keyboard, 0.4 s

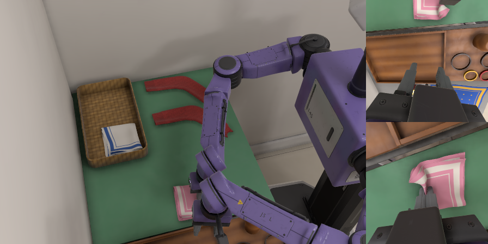R 66 1182 632, -9 100 -1, -99 -9 -13, 4. L 69 1046 462, -9 100 -2, 100 9 0, 44. Base. Camera 1976, 0 78 62, 100 -1 0

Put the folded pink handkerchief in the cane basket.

R> a10 r44 s2 x4
